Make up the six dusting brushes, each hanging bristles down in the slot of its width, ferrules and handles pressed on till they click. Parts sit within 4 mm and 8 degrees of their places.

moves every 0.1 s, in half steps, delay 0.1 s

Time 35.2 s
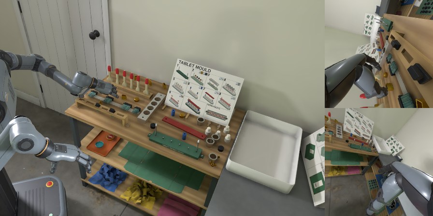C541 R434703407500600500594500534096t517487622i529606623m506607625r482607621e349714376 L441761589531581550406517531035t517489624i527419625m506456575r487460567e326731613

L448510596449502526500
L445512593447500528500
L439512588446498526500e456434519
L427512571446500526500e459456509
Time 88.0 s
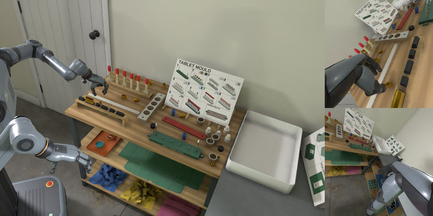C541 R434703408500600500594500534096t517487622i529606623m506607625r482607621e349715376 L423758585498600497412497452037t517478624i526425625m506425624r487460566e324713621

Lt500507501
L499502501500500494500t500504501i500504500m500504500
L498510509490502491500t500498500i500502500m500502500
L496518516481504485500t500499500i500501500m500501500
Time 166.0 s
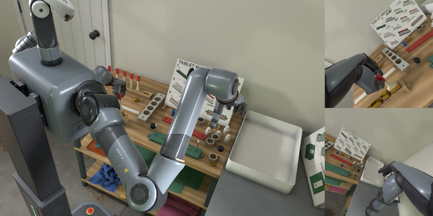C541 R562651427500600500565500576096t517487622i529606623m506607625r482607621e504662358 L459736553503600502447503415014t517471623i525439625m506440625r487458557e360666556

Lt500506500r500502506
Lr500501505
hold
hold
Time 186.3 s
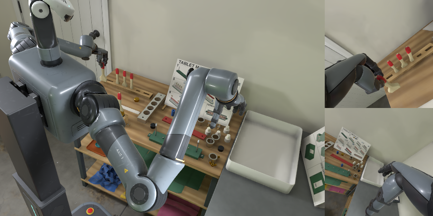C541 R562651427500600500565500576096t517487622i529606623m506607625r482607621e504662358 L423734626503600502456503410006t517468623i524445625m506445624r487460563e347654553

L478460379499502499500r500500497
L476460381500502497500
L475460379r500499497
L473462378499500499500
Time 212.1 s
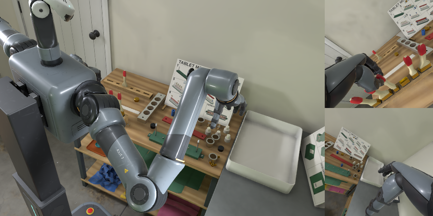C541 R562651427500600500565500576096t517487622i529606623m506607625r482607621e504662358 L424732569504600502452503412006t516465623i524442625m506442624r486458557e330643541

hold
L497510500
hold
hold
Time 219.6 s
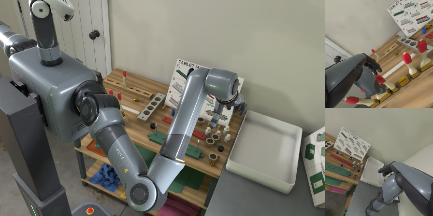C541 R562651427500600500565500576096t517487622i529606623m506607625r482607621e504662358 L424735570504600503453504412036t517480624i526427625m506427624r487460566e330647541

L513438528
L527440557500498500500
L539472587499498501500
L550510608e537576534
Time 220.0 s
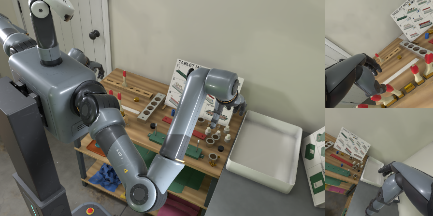C541 R562651427500600500565500576096t517487622i529606623m506607625r482607621e504662358 L427723575504600503453504412036t517480624i526427625m506427624r487460567e331638542

L553528617499498501500e551584539
L553530619
L553530619500498503500
L552528615
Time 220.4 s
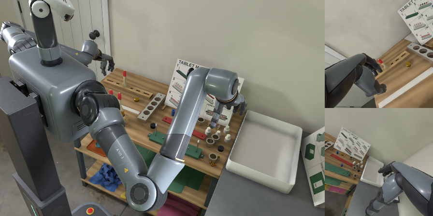C541 R562651428500600500565500576096t517487622i529606623m506607625r482607621e504662358 L436726596503600501454502411036t517480624i526427625m506427624r487460567e342654550

L552528615501498501500
L550530617501498501500
L549540610
L542550596501498501500e610528516
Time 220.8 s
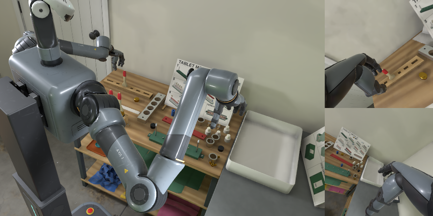C541 R562651427501600500565500576096t517487622i529606623m506607625r482607621e504662358 L448732621502600500455501411036t517480624i526427625m506427624r487460567e361666557

L525556558
L510550525
L499536504
hold
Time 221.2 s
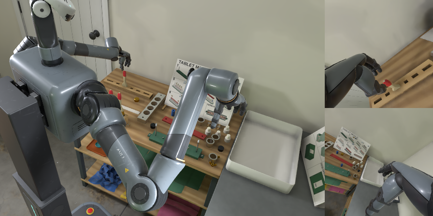C541 R563651428500600500565500576096t517487622i529606623m506607625r482607621e504662358 L456744638501600499456500410036t517480624i526427625m506427624r487460567e379671558

hold
hold
hold
hold
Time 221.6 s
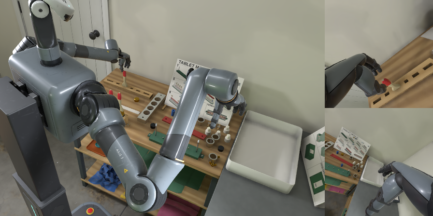C541 R562651427500600500565500576096t517487622i529606623m506607625r482607621e504662358 L456745638501600500456501410036t517480624i526427625m506427624r487460567e380672558

L500516500t500495500i499505500m500505500
L500532500
L500538500t500495500i499506500
L500534500t500496500i499506500m500505500
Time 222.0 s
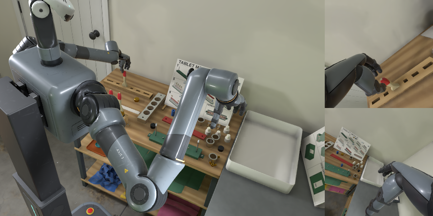C541 R562651427500600500565500576096t517487622i529606623m506607625r482607621e504662358 L456748638501600500456501410032t517478624i526429625m506430624r487460567e381674557

L500526500t500496500i499506500
L500516500t500496500i499506500m500505500
L499506499t500496500i499506500m500505500
Lt500496500i499506500m500505500
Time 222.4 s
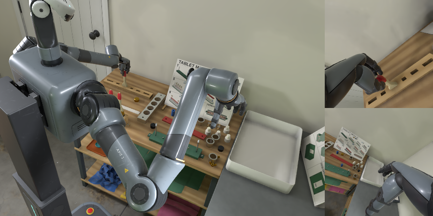C541 R562651427500600500565500576096t517487622i529606623m506607625r482607621e504662358 L456755638501600500456501410019t517472624i525437625m506436624r487460567e384676556

Lt500496500i499506500m500505500
Lt500495500i499507499m500505500
Lt499500500i500501499m500505500
Lt500500499m500503500
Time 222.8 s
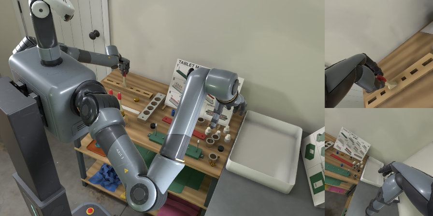C541 R562651427500600500565500576096t517487622i529606623m506607625r482607621e504662358 L456755638501600500456501410010t517469624i524443626m506442625r487460567e384677556

L500488500t502482495i499510497m500506497r500500499
L500474500499500499500t504466487i499518494m500512493r500500497
L498458496t506457478i498523490m500517489
L495448485i498524488m500518489r500500497
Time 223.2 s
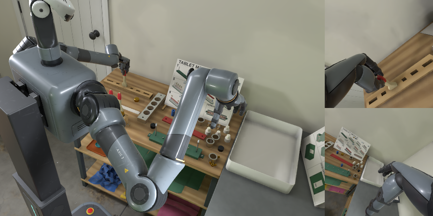C541 R562651427500600500565500576096t517487622i529606623m506607625r482607621e504662358 L456753638501600500456501410008t517468624i524444625m506444625r487460566e383675556

L485442454i498525488m500519489r500500497
L477444419501500499500r500500497e404468496
L470450394r500500497
L467456383500502497500
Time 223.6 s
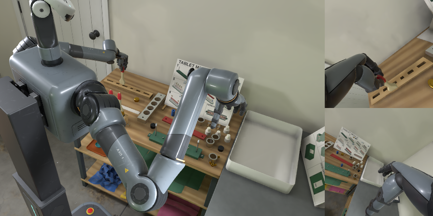C541 R562651427500600500565500576096t517487622i529606623m506607625r482607621e504662358 L454742631502600500456501410006t516466623i524444625m506444624r487460562e368670557

L467460383r500499497
L469460382499500499500
L471460384499500499500
L471460381499502499500r500499499e438450476
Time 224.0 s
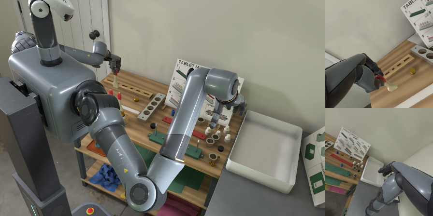C541 R562651427500600500565500576096t517487622i529606623m506607625r482607621e504662358 L446731604504600502456504410006t516466623i524444626m506443624r487459558e349663552

L468460381499502499500e448446477
L468462381500502500500e454444477
L469476385500500500500e461454478
L473494399499500499500
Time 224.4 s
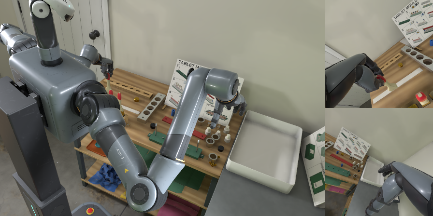C541 R562651427500600500565500576096t517487622i529606623m506607625r482607621e504662358 L439722579505600503455505411006t516466623i524444626m506443624r487458557e337652547

L483520436
L493538475
L498534496
L500514500
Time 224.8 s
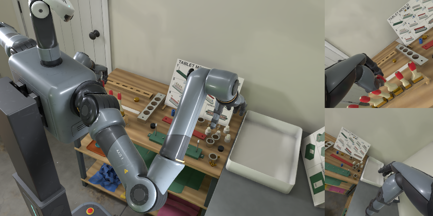C541 R562651427500600500565500576096t517487622i529606623m506607625r482607621e504662358 L435723564506600503455505411006t516466623i524444626m506443624r487458557e333652544

hold
hold
hold
hold
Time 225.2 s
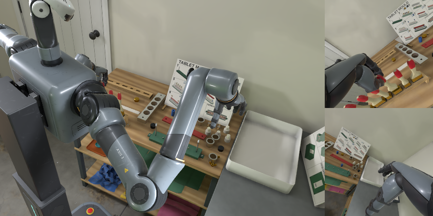C541 R562651427500600500565500576096t517487622i529606623m506607625r482607621e504662358 L435727564506600502455505411006t516466623i524444626m506443624r487458557e333653544

L500512503500498497500
L499524504500494497500
L499522501
L497512500
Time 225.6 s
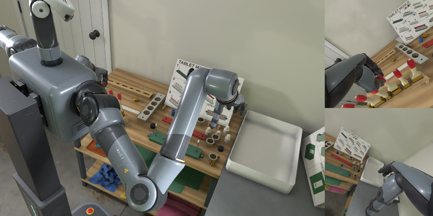C541 R562651427500600500565500576096t517487622i529606623m506607625r482607621e504662358 L435729565507600502457505410006t516466623i524444626m506443624r487458557e334656543

L499508499
L500506500
L500506500t508460479i498526487m500520488r500499499
L500506500
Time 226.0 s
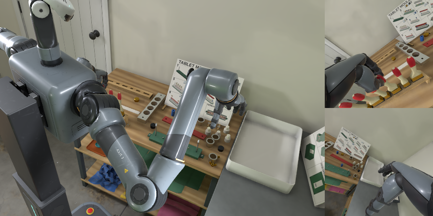C541 R562651427500600500565500576096t517487622i529606623m506607625r482607621e504662358 L435731565507600502457505410006t516466623i524444626m506443624r487458557e334657543

L500508500
L500506500
L500504500
hold
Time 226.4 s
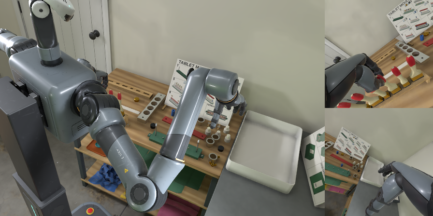C541 R562651427500600500565500576096t517487622i529606623m506607625r482607621e504662358 L435733565507600502457505410006t517466623i524444626m506444624r486457556e334659542

hold
hold
L500508500
L500516500
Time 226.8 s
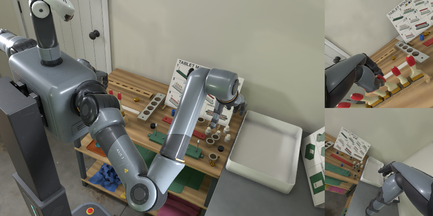C541 R562651427500600500565500576096t517487622i529606623m506607625r482607621e504662358 L435733565507600502457505410006t517466623i524444626m506444624r486457556e334659542

L499520499
L499522499
L499530499
L496536499t506459478i498525488m500519489
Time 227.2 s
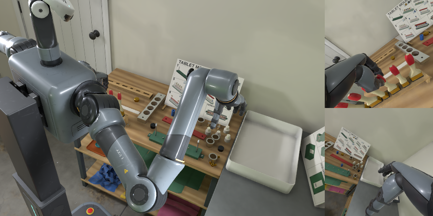C541 R562651427500600500565499576096t517487622i529606623m506607625r482607621e504662358 L435735565508600503457506410006t517466623i524444626m506444624r486457556e334661542

L494536500
L494534503
L496522502
L496508502
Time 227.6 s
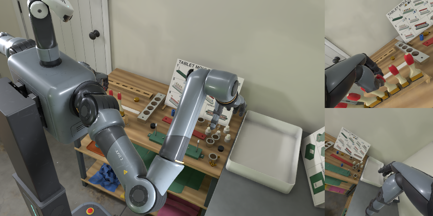C541 R562651426501600500565499576096t517487622i529606623m506607625r482607621e504662358 L435735564508600504457507410006t516466623i524444625m506444624r486457556e334662542

L496498502e499486504
R500498503 L499488501
R500498500 L497480500
L499480499
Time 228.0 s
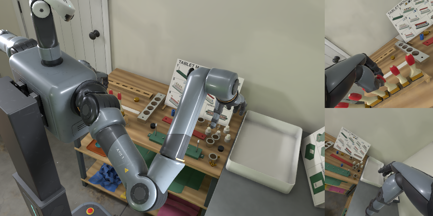C541 R562651428500600500565500576096t517487622i529606623m506607625r482607621e504662358 L435734565507600502457505410006t516466623i524444625m506444624r486457556e334660542

L500488497
L500496500
hold
hold
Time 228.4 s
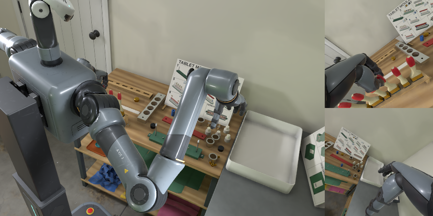C541 R562651427500600500565500576096t517487622i529606623m506607625r482607621e504662358 L435732564507600503457505410006t516466623i524444625m506444624r486457556e334658543

hold
R499500499
L500502500500502500500
L500508503499504499500
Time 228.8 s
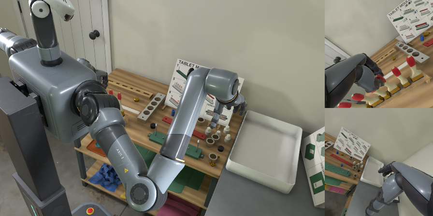C541 R562651427500600500565500576096t517487622i529606623m506607625r482607621e504662358 L435732565507600502457505410006t516466623i524444625m506444624r486457556e334658543

L500512503499506499500
L501512501
L500512500
L500512500
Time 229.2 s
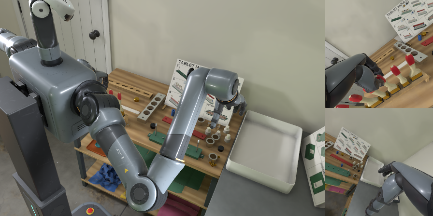C541 R562651427500600500565500576096t517487622i529606623m506607625r482607621e504662358 L435734565508600502455505411006t516466623i524444625m506444624r486457556e334658542

L501508499
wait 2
L499506501
hold
Lt503478492i499513495m500510495
